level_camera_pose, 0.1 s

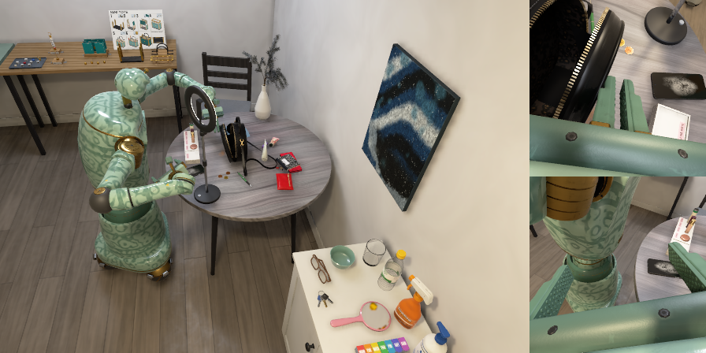R -370 1011 1118, -54 37 76, 70 -30 65, 110. L -206 1128 1593, 27 65 -71, -93 0 -35, 8. Base. Camera 1306, 3 68 74, 100 -5 0
R407753530446537576570470565110 L448782648527565429407500465008 B500500500

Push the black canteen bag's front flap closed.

L451781649527565429407501464009
